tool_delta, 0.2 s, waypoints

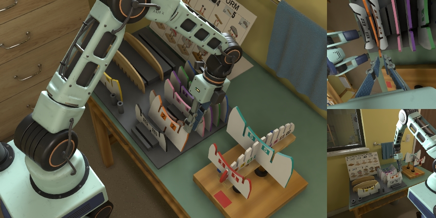R 73 1061 746, -30 93 -21, 75 37 55, 16. Base. Camera 1195, -1 80 61, 100 1 0

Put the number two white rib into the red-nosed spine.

R500500517501501500500 B500500500
